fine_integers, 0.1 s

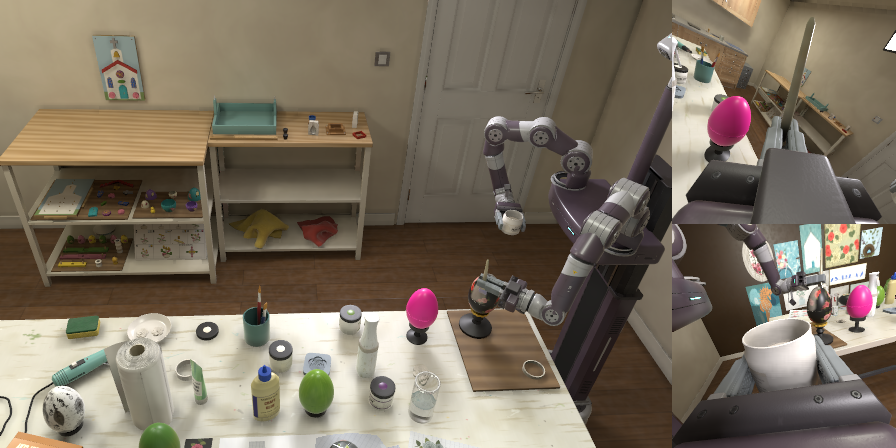R 296 -71 197, 16 99 -3, 99 -16 1, 73. L 536 305 268, 78 -63 1, -60 -74 32, 10. Base. Camera 1141 1534 1407, -9 -80 -59, -100 8 5
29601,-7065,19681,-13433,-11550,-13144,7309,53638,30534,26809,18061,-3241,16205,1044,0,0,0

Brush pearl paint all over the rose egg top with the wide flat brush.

29567,-7125,19716,-13432,-11545,-13153,6322,52259,28753,28758,18159,-5283,17485,0,-4,-4,0
